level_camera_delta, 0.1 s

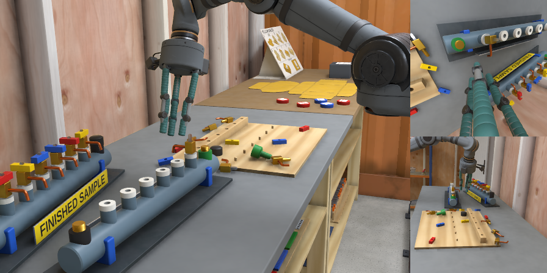R -81 270 1051, -14 92 -36, 18 -34 -92, 33. Base. Camera 397, -1 27 96, 100 2 0

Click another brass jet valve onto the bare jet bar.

R493526515495501515500
